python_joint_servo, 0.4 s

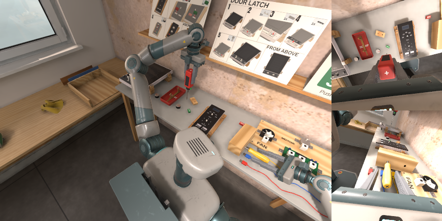R joints 73 64 -58 121 -51 55 -50, 495 -134 899, 1 89 -45, 99 6 15, 60. L joints 155 50 -115 92 -48 115 -134, 445 367 1132, 0 0 -100, 7 -100 0, 42. Torso joints 445. Base. Camera -130 -126 1654, 43 54 -72, 78 -63 0
right.servo_j([1.269, 1.109, -1.015, 2.113, -0.891, 0.960, -0.865])
right.gripper.move(0.060)
left.servo_j([2.713, 0.870, -2.009, 1.602, -0.845, 2.016, -2.331])
left.gripper.move(0.042)
torso.move(0.445)
base.move(0.000, 0.000, 0.000)

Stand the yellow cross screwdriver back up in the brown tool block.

right.servo_j([1.262, 1.111, -1.012, 2.114, -0.886, 0.953, -0.874])
right.gripper.move(0.021)
left.servo_j([2.713, 0.869, -2.009, 1.600, -0.844, 2.017, -2.331])
left.gripper.move(0.032)
